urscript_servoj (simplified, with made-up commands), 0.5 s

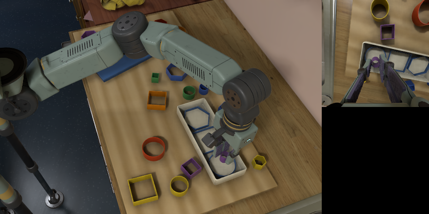R joints -3 108 81 74 74 103 93, 697 -341 988, 0 0 -100, -24 97 0, 20. Torso joints 605. Base. Camera 402 -672 1727, 21 56 -80, 94 -34 1
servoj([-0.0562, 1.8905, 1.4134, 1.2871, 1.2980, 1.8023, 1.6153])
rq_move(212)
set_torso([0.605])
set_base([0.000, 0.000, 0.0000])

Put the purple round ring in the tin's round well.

servoj([-0.0603, 1.8776, 1.4209, 1.3027, 1.3053, 1.7882, 1.6085])
rq_move(218)
